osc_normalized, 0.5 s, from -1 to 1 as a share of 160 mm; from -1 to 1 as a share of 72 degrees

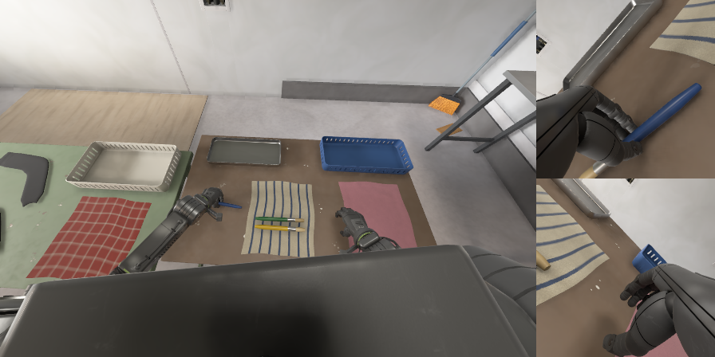R 268 -272 72, 18 0 -98, 98 -1 18, 45, tips 12 10 104, 18 68 106, 3 68 105, -10 69 102, -23 70 91. L 409 169 13, 2 0 -100, -96 28 -2, 10, tips 13 -26 105, 19 -48 106, 3 -49 105, -11 -49 103, -23 -43 92. Base. Head -5 60. Camera 117 -6 692, 50 -4 -87, -8 -100 0

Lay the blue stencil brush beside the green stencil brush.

[0.000, 0.000, 0.000, 0.000, 0.000, 0.000, -0.12, 0.000, 0.000, 0.000, 0.000, 0.000, 0.000, 0.000, 0.000, 0.000, 0.000, 0.000, 0.000, 0.000, 0.000, 0.000, 0.003, 0.000, 0.239, 0.000, 0.000, 0.000, 1.00, 0.000, 0.000, 0.000, -0.003, 0.006, -0.001, 0.000, 0.000, 0.000, 0.000, 0.000, 0.000, 0.000, 0.000, 0.000, 0.000, 0.000, 0.000, 0.000, 0.000]
